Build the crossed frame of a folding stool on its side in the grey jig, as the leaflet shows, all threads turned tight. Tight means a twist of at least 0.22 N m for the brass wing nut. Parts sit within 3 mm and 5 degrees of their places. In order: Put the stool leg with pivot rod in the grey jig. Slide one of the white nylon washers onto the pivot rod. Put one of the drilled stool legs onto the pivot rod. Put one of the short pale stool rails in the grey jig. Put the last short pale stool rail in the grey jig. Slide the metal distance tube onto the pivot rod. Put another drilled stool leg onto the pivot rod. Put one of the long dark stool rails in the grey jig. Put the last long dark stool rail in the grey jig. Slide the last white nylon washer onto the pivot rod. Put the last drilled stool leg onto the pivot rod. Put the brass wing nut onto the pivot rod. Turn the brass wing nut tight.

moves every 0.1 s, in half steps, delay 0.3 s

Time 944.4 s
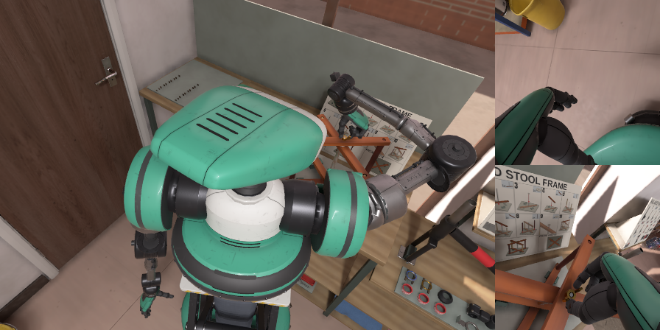C549 R597671438491600499599509510009t516530624i515564625m507544575r491541567l479539560e628625370 L424846352547588500585455529096t515512623i521394624m504394625r487393622l472396602e440710354

R497482502503386501500t499499500
R497490499502382499500t499499500
R498496501502380499500
R497498502503382501500
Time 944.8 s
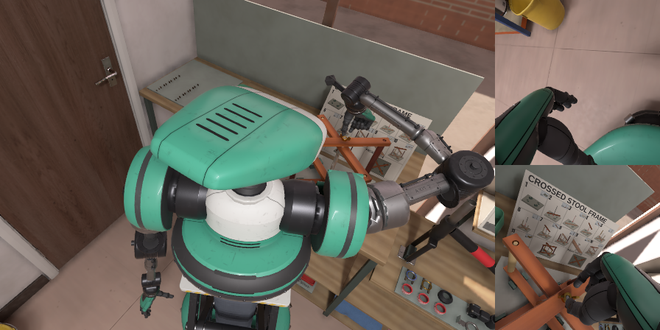C549 R596667438493600494580509560010t517530624i515566625m507544575r491541567l479539560e632626358 L424846352547588500585455529096t515512623i521394624m504394625r487393622l472396602e440710354

R496498501503384501500
R497500499503386501500
R497500499501386502500
R496500498501384502500e495488535
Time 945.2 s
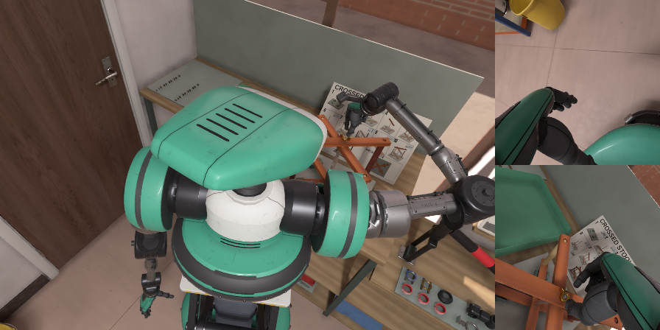C549 R596666438501600490495510599011t516529624i515566625m507544575r491541567l479539560e635632346 L424846352547588500585455529096t515512623i521394624m504394625r487393622l472396602e440710354

R496500498501380502500
R496498498501382502500
R495500496500386500500t499500500
R498500497500396500500
